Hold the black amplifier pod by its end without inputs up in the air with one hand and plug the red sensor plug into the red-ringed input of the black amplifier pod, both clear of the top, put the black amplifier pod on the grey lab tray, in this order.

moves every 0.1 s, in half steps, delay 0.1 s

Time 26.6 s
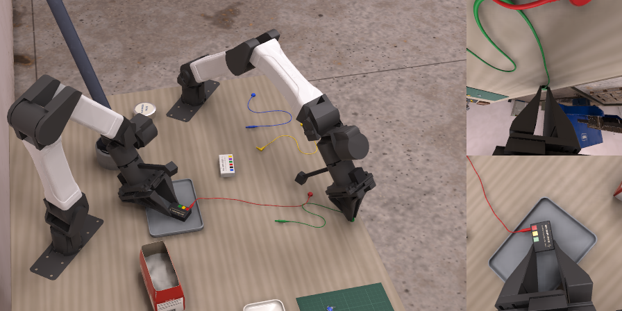C542 R465829571543588481459500409034 L569829563546577455573497568011

hold
L500502500500500500500
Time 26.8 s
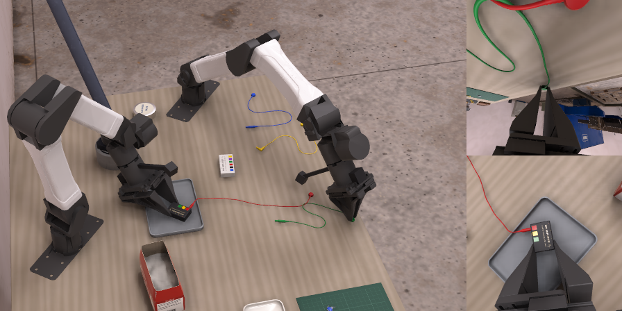C542 R465829571543588481459500409034 L569829563545577455574497568011

hold
hold
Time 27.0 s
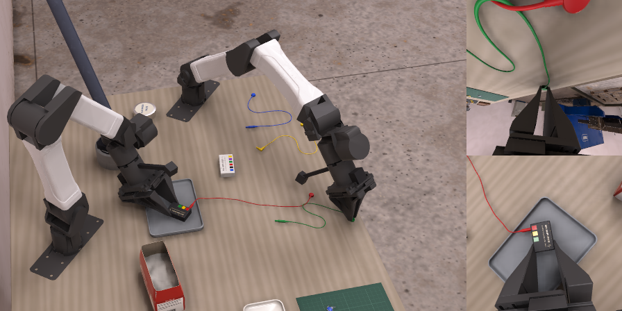C542 R465829571543588481459500409034 L569828562545577455573497568011

hold
hold
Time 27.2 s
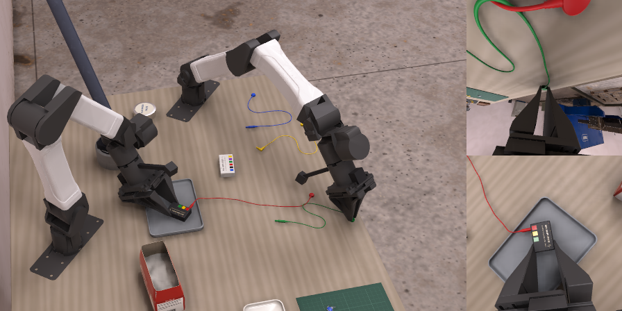C542 R465829571543588481459500409034 L569829562545577455574497568011

hold
hold
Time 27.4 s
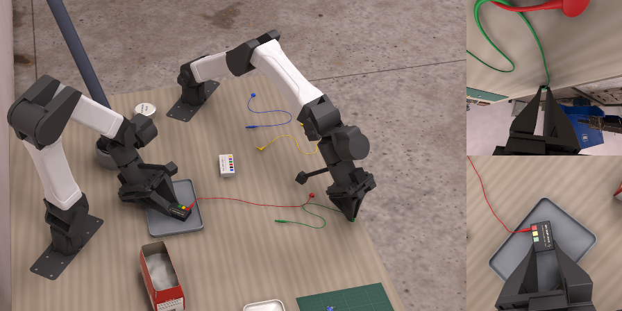C542 R465829571543588481459500409034 L569829562545577455574497568011

R499502502502500501517 L500502500500500500519
hold
